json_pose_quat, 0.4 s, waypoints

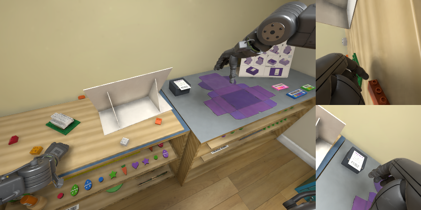R 503 -349 335, 0 0 -100, 100 0 0, 81, tips 13 -10 103, 18 89 104, 3 90 105, -11 90 102, -24 88 86. L 475 366 32, 33 62 -71, -88 47 0, 43, tips 13 -1 105, 13 -77 105, 5 -37 63, -8 -34 56, -18 -32 50. Base. Head -12 43. Camera 134 -17 568, 72 -15 -68, -20 -98 0
{"right": {"position": [0.503, -0.349, 0.335], "rotation": [0.001, 0.707, 0.707, 0.001], "gripper": 0.081, "thumb": [0.013, -0.010, 0.103], "index": [0.018, 0.089, 0.104], "middle": [0.003, 0.090, 0.105], "ring": [-0.011, 0.090, 0.102], "little": [-0.024, 0.088, 0.086]}, "left": {"position": [0.475, 0.366, 0.032], "rotation": [0.328, -0.476, 0.792, 0.196], "gripper": 0.043, "thumb": [0.013, -0.001, 0.105], "index": [0.013, -0.077, 0.105], "middle": [0.005, -0.037, 0.063], "ring": [-0.008, -0.034, 0.056], "little": [-0.018, -0.032, 0.050]}, "base": [0.000, 0.000, 0.000], "head": [-0.204, 0.743]}

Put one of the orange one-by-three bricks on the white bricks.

{"left": {"position": [0.478, 0.372, 0.025], "rotation": [0.329, -0.475, 0.792, 0.196], "gripper": 0.039, "thumb": [0.013, -0.004, 0.105], "index": [0.013, -0.075, 0.105], "middle": [0.005, -0.037, 0.062], "ring": [-0.008, -0.033, 0.056], "little": [-0.018, -0.033, 0.050]}}
